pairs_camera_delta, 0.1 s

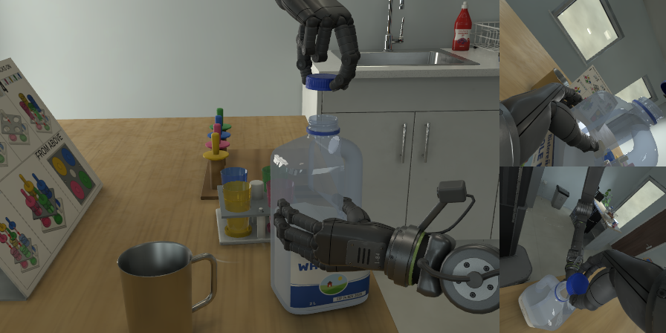R 87 -105 652, 1 94 33, 66 24 -71, 34, tips 12 15 104, 20 62 106, 5 62 105, -9 36 47, -18 35 43. L 73 44 666, -38 -41 83, 92 -18 34, 61, tips 8 0 105, 18 -74 106, 4 -75 105, -10 -76 102, -23 -76 92. Base. Camera 407, -1 -94 -33

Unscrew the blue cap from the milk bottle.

R: position x=+1 y=+1 z=-1 grip=-15 thumb thumb_x=+3 thumb_y=+19 thumb_z=-4 index index_x=-2 index_y=-10 index_z=-2 middle middle_x=+0 middle_y=-9 middle_z=-3 | L: position x=+1 y=+3 z=+1 rotation rx=-0.5 ry=+0.0 rz=+0.3 grip=-15 thumb thumb_x=-4 thumb_y=-38 thumb_z=-5 index index_x=-1 index_y=+23 index_z=-2 middle middle_x=+1 middle_y=+12 middle_z=-2 ring ring_x=+0 ring_y=+5 ring_z=+0 little little_x=-1 little_y=+0 little_z=+0 | base forward=+0 left=+0 turn_left=+0.0
